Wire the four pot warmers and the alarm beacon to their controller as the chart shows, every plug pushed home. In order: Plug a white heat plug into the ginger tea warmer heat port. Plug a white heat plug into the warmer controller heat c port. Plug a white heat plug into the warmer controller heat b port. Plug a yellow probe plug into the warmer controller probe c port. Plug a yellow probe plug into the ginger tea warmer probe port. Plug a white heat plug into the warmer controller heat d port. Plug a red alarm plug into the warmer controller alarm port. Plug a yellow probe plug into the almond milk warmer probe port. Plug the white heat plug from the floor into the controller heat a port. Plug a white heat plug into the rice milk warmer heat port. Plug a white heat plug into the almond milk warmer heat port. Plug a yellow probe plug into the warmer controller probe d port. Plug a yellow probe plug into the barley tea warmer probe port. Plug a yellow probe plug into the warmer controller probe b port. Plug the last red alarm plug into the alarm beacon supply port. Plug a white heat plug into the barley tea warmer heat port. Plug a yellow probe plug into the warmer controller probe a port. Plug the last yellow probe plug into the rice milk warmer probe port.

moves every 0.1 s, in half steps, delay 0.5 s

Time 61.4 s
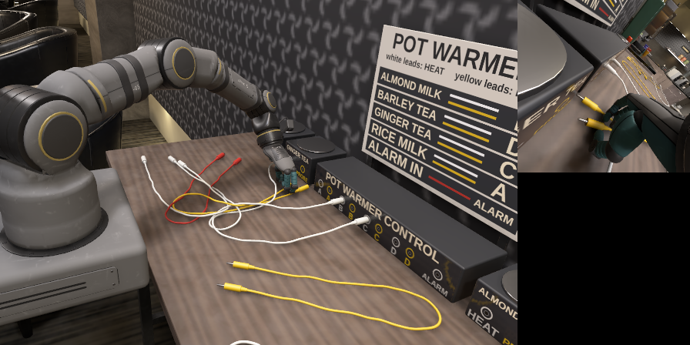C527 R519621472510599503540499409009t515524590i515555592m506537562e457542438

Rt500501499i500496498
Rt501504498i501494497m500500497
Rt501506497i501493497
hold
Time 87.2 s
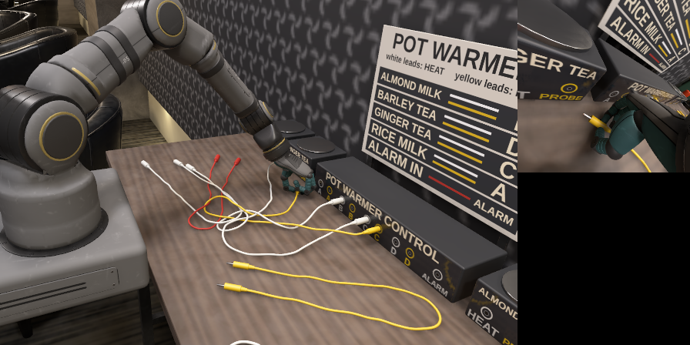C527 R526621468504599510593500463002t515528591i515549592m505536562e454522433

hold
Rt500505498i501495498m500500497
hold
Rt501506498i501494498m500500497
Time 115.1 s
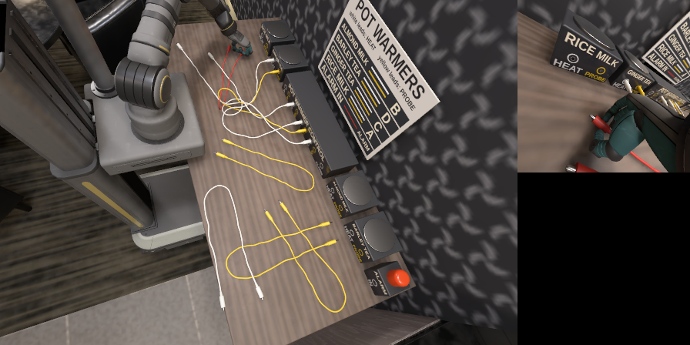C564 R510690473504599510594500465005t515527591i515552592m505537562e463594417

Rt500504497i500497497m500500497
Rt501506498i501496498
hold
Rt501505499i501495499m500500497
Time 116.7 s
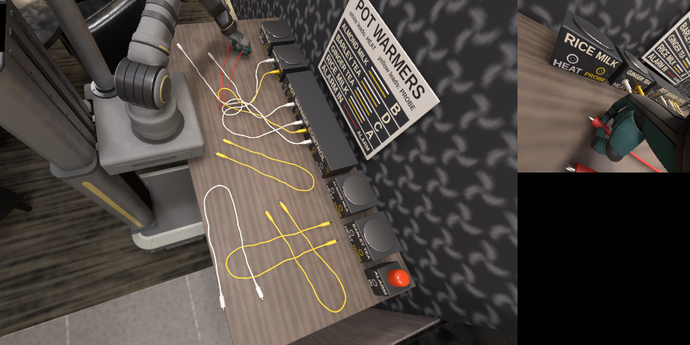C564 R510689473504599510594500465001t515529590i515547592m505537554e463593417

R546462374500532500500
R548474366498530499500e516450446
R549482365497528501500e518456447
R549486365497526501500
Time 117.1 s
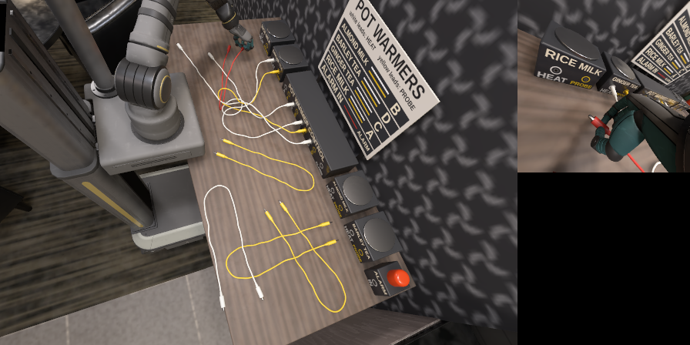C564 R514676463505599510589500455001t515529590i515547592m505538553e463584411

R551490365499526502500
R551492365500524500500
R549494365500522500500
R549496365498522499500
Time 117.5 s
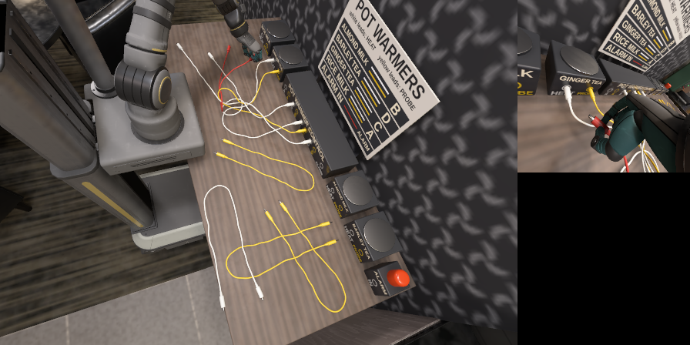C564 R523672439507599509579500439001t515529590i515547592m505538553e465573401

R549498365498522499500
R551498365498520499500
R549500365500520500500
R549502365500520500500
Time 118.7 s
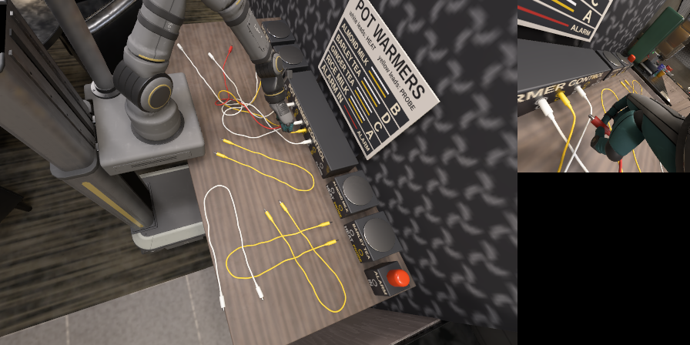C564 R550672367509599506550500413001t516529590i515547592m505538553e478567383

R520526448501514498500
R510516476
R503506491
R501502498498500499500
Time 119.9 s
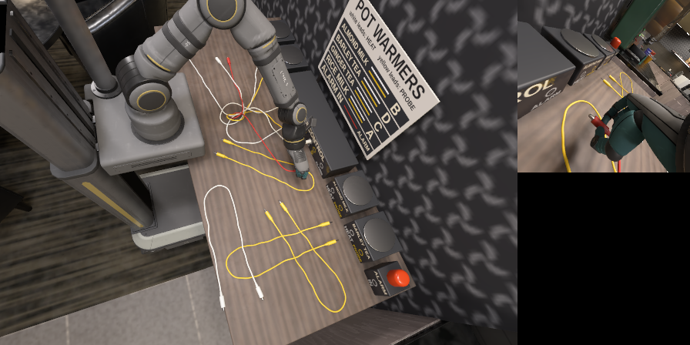C564 R561679336511599503533500405001t516529590i515547591m505538553e494576377

R551510518502492501500
R536504512500496500500
R523500506
R513500505e505504491
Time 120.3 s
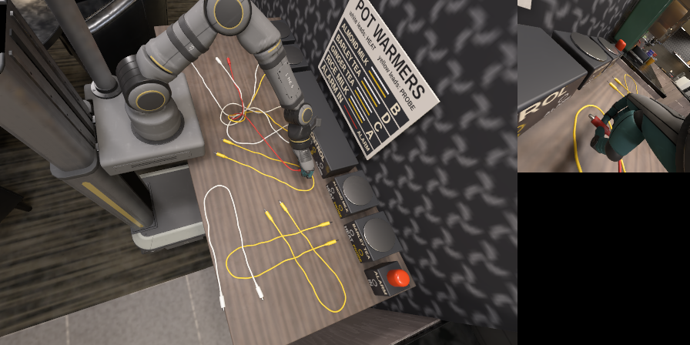C564 R571682340510599504536500407001t516529590i515547592m505538553e499581377

R508500503e503502491
R506500502e502500494
R506500502e502502501
R506498502
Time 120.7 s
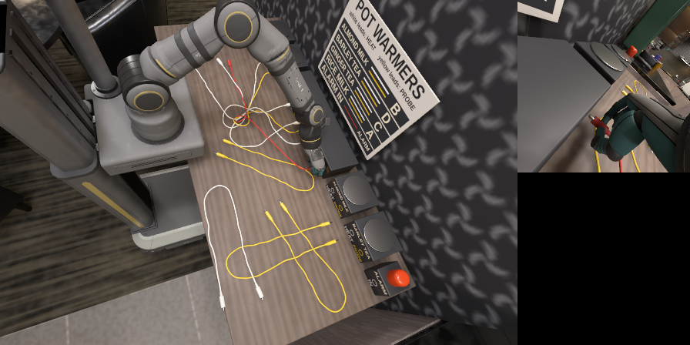C564 R577683342510599504539500408001t515529590i515547592m505538553e502585375

hold
hold
R503500503
hold
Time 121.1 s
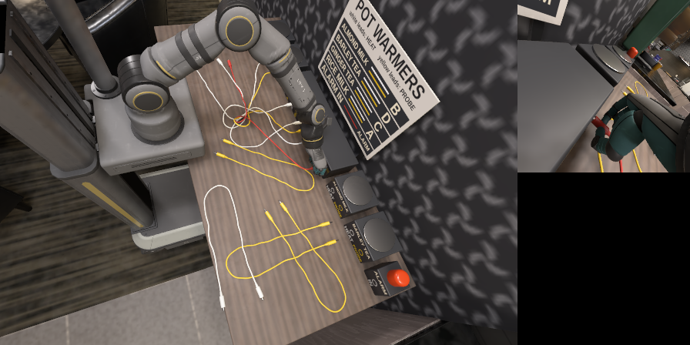C564 R578684342510599504538500408001t515529590i515547592m505538553e503585374

hold
R507500505
R512500508
R516500510
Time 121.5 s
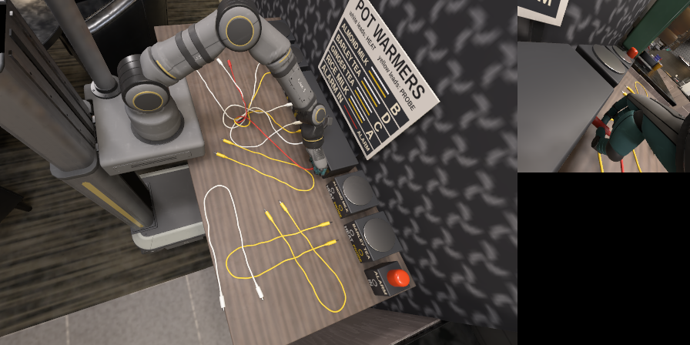C564 R578683342510599504538500408001t514529590i515547592m505538553e503585374

R517500512
R517500512
R517498512
hold
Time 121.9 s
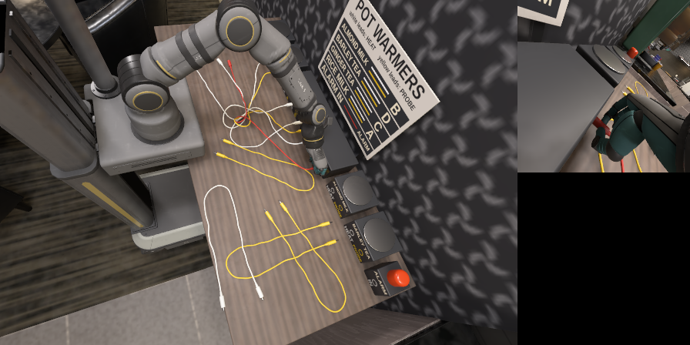C564 R578683342510599504538500408001t514529590i515548592m505538553e503586374

R511500510
hold
hold
R504500508
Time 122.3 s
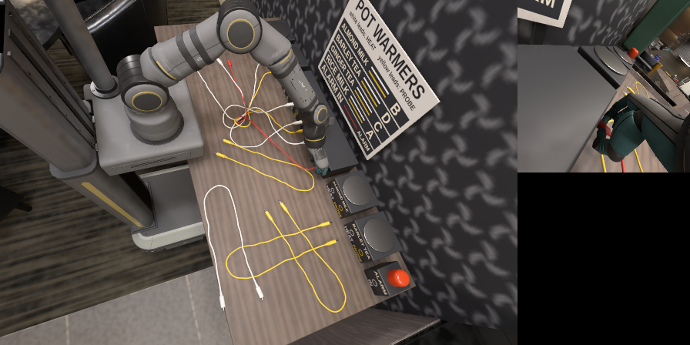C564 R580683343510599504538500407001t513530590i515548592m505538553e504586374

R500500506t503511494i503487491
Rt501504498i501495497
Rt499500500i500501500
R502500505t499499500
Rt499498500i500501500
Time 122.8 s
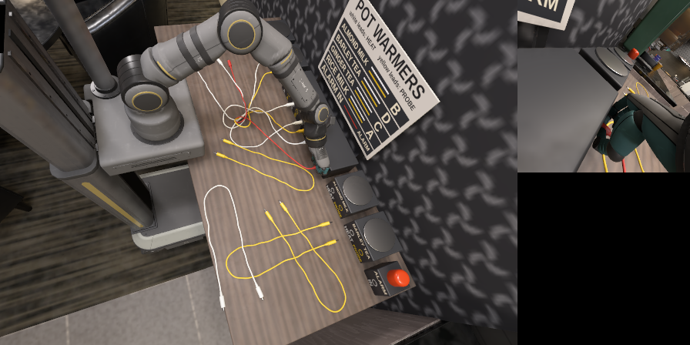C564 R580683343510599504538500407001t513529590i515548592m505538553e504587374

Rt500497500i500501499
Rt500494501i500505499m500500501
Rt501496500m500499505
Rt501498500i500504499m500498506
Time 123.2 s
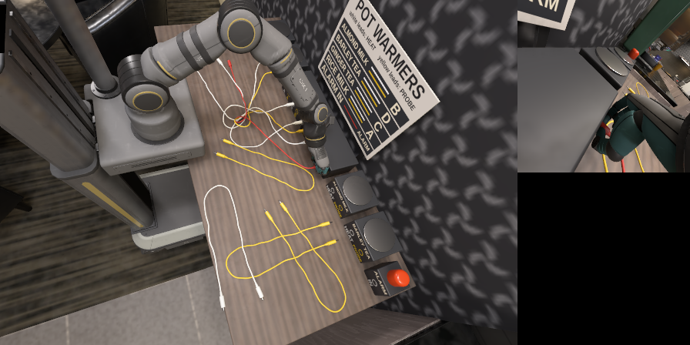C564 R580683343510599504538500408002t513529590i515550593m505538553e504586374

Ri500501500m500499506
R499498497m500500505
R499486497i500499500
R494470498t500498500i499500500
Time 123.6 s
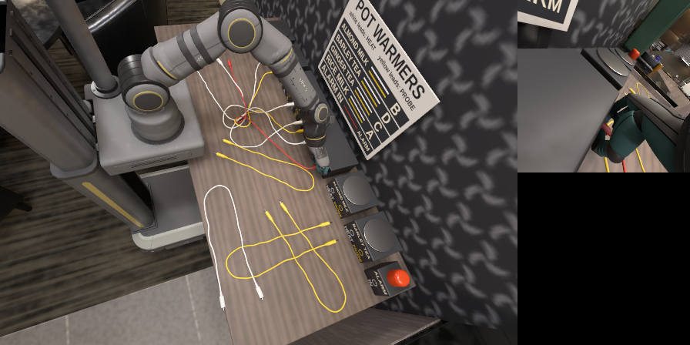C564 R580683344510599504539500408008t513525590i515554592m505538553e504586375

R489454496m500500501
R484450492i500501500
R476454479
R469464460500502500500
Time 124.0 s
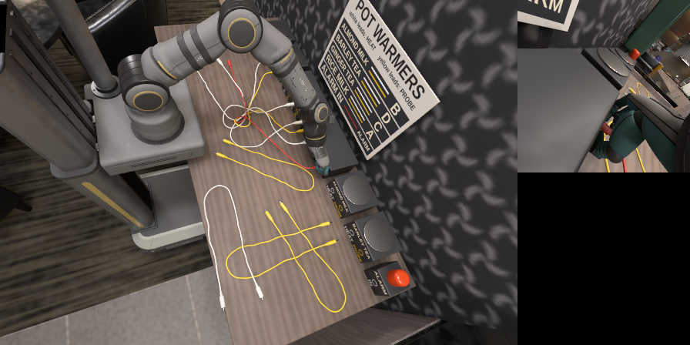C564 R580683344510599504539500408009t514524590i515556592m505536561e503586374

R473470425
R484476393500504500500
R496484372499504502500
R506492367499504502500
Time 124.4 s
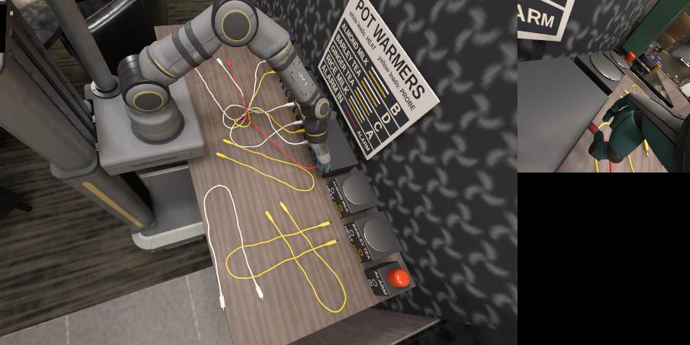C564 R578675343510599504539500408011t514522590i514556592m505536562e499579373

R515502365500504500500
R519510367500504500500
R520524374500504500500
R522534389500504500500
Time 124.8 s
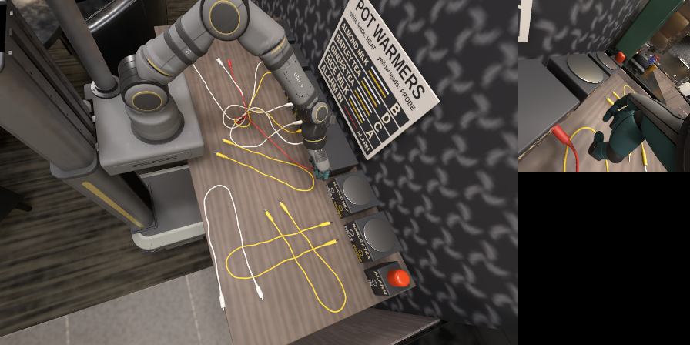C564 R573670325510599504537500407012t514522590i515556592m505536562e497576366

R516538423
R511534457
R505522485
R502510494
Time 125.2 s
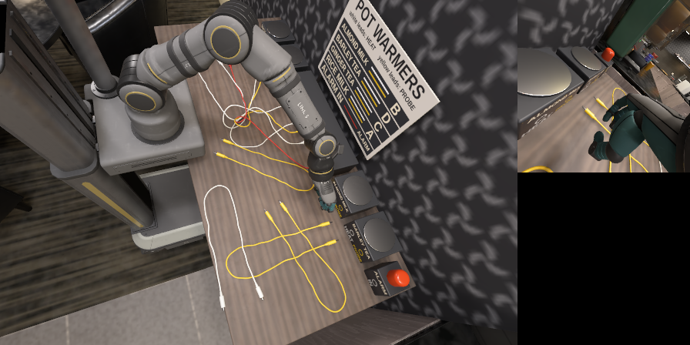C564 R576671300509600504534500406012t514522590i515556592m505536562e502582352

hold
hold
hold
hold
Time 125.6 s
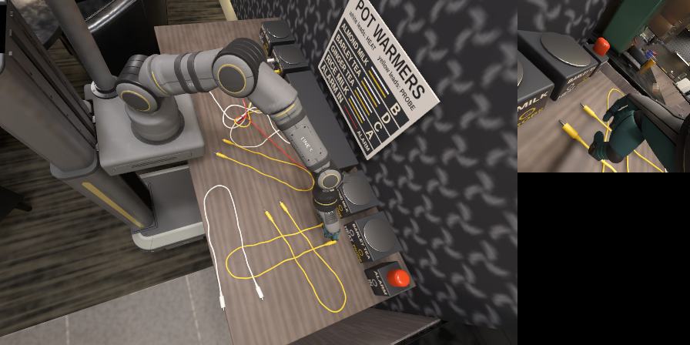C564 R579678290509599504533500406012t514522590i515556592m505536562e506589345

hold
R499500502
hold
R499500502
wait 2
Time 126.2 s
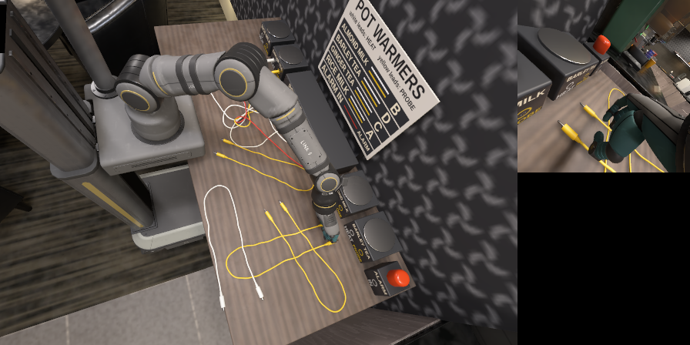C564 R579678289510599503533500406012t514522590i515556592m505536562e506589345

R511510512500504500500
R520524522500506500500
R524540529500508500500e520536509
R522548527500508500500e520540509
R513544517
R506536506
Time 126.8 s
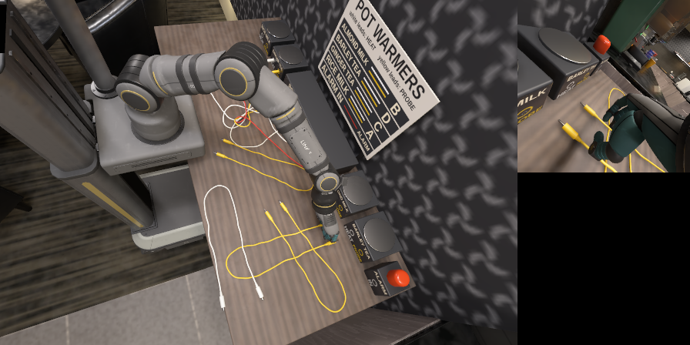C564 R579678290510599503533500406012t514522590i515556592m505536562e506590346

R502524501
R502514501
hold
R500502500
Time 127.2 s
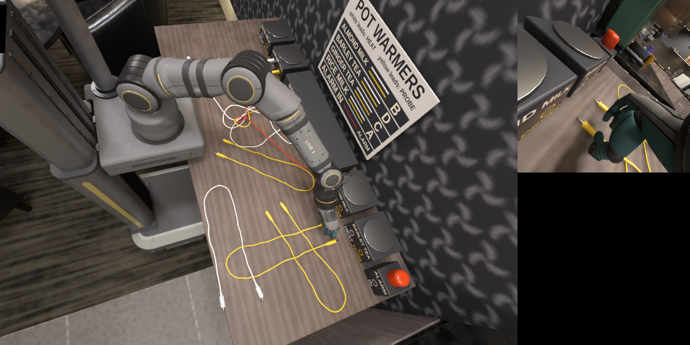C564 R583687295509600503528500404012t514522590i515556592m505536562e510596347

hold
Rt501505500i501495500
hold
Ri500495500
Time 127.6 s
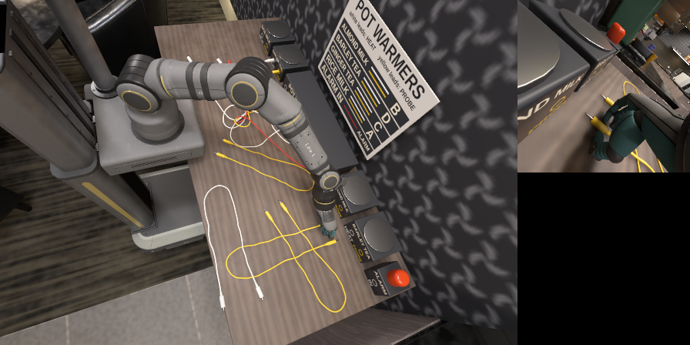C564 R583690295510599503528500404012t514522590i515556592m505536562e511599348

Ri500495500
Ri500495500
Rt500501500i501495500
Ri500499500
Rt500500499i500498498
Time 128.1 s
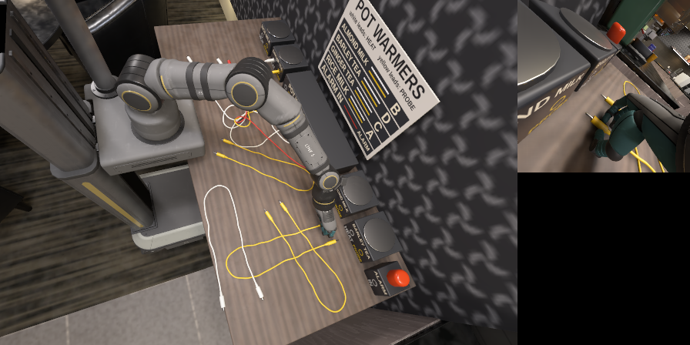C564 R583690295510599503528500404005t515527590i515551592m505536562e511599347

Rt500503498i500497497m500500498
Rt500505498i501495497m500500497
hold
Rt501506498i501495498m500500497
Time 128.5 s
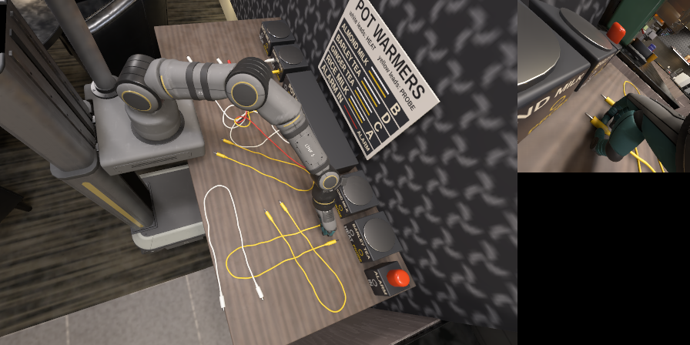C564 R583690295510599503528500404002t515527591i516548592m505536562e511599347

Rm500500497
Ri501494498
Rm500500497
hold
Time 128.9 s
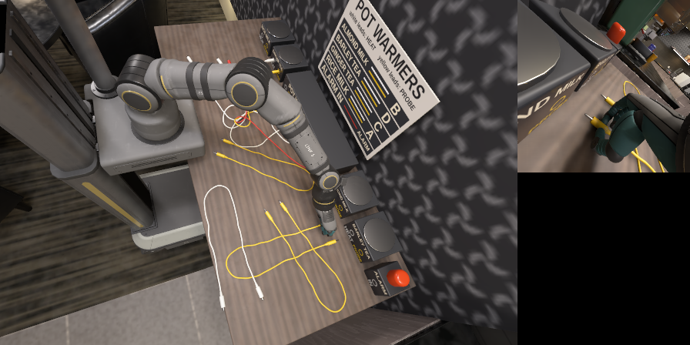C564 R583690295510599503528500404001t514528590i516547591m506536559e511599347

hold
R500492500t501510495i502491495m500501498
R499482502t502516491i503486491
R499462502
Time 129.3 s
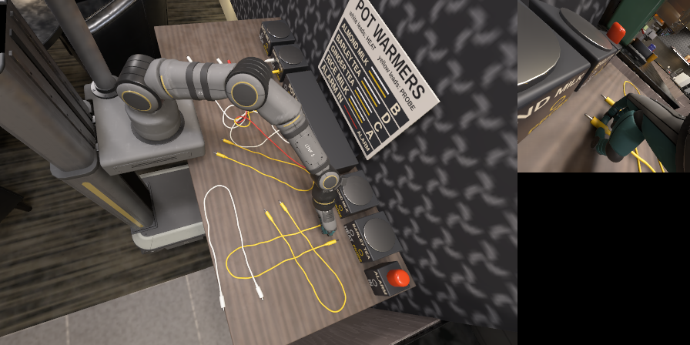C564 R583690295510599503528500404001t515528590i516546591m506536556e511599347

R495446502t502517491i502485490
R472438514500496500500t503516491
R449444525500494500500
R447472526500494500500
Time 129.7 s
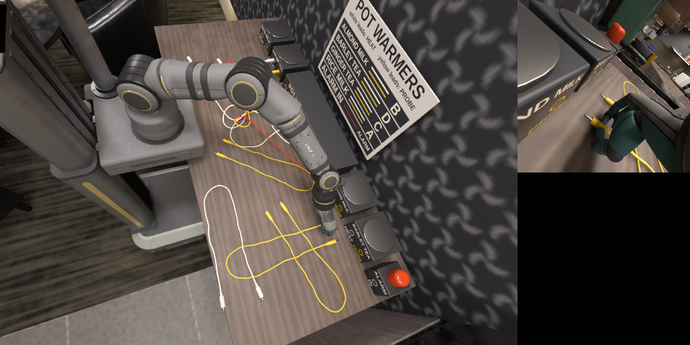C564 R583689295510599503528500404000t515529590i517546591m506537554e511598348

R460500518500496500500
R480514510
R492508504
hold
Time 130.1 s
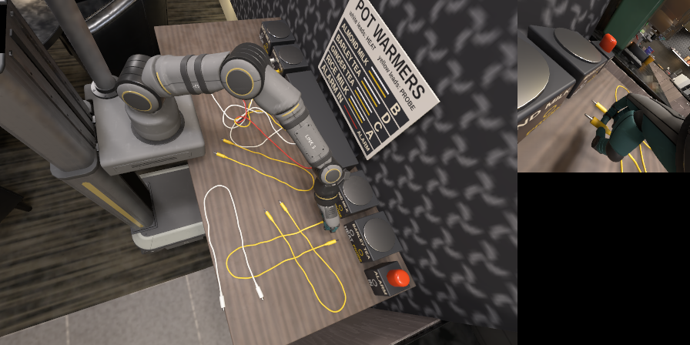C564 R579679297510599503530500405000t515529590i516546591m506537553e506588350

hold
hold
R513506505
R529514508500502500500
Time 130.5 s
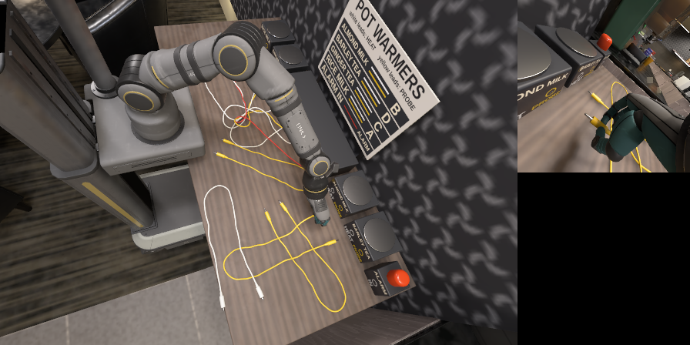C564 R574679300510599503532500405000t515529590i516546591m506537553e504584353

R548522514500504500500
R557522518500508500500
R555518517
R547510516500504500500
R534504512
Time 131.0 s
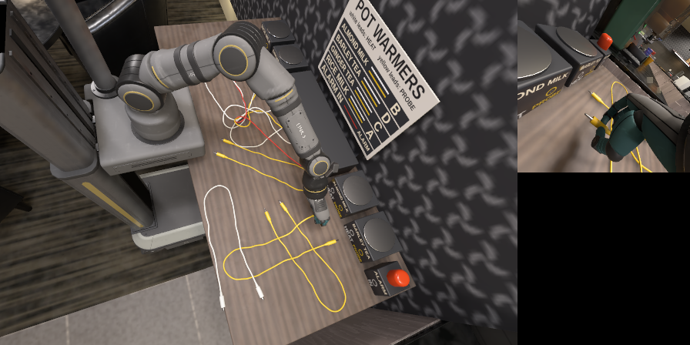C564 R576680300510599503531500405000t515529590i516546591m506537553e506586353

R523500508
R513500505
R509498503501500498500
R508498503
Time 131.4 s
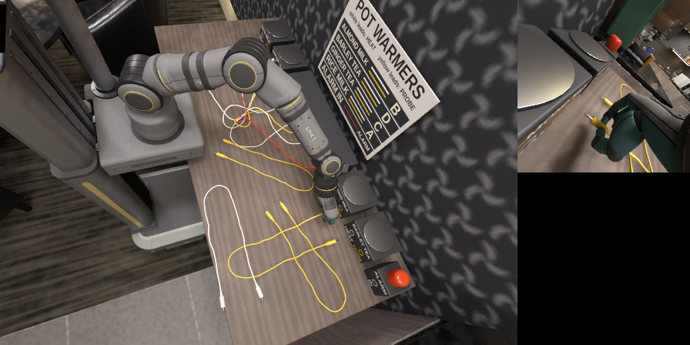C564 R585684303510599503528500404000t515529590i516546591m506537553e510595353

R508498503
hold
R503500503
hold
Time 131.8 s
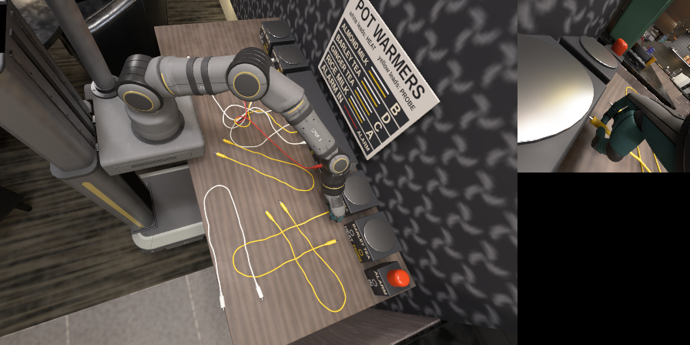C564 R589684304510599503528500404000t515529590i516546592m506537553e511598352

hold
hold
hold
R509500505
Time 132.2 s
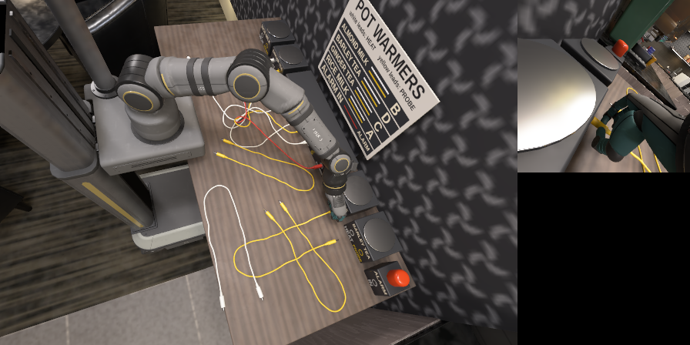C564 R589684305510599503527500404000t514529590i516546592m506537553e511598352

R514500507
R518500510
R516500510
R518498510
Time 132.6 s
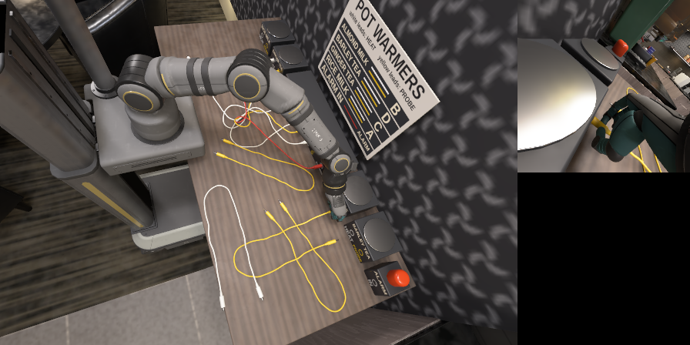C564 R589684305510599503527500404000t514529590i516546592m506537553e511598352

R519498511
hold
hold
R513500511t506516492m500500499
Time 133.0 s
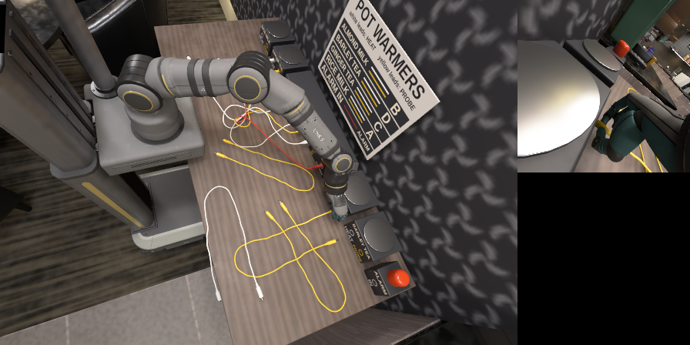C564 R591684305510599503527500404000t514530590i516546592m506537553e512600352

hold
hold
hold
hold
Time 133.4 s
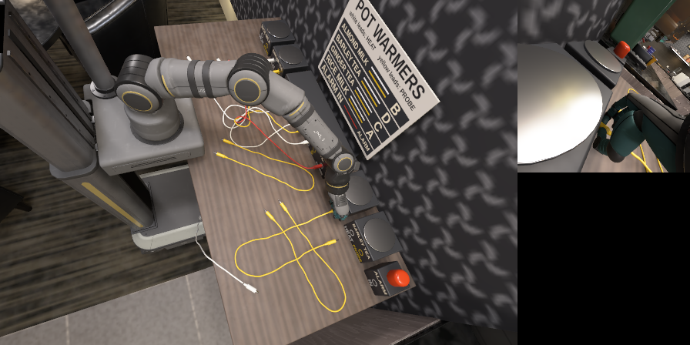C564 R591684305510599503527500404000t512530589i516546592m506537553e512601352

hold
hold
R507500509
R505500510t507516491
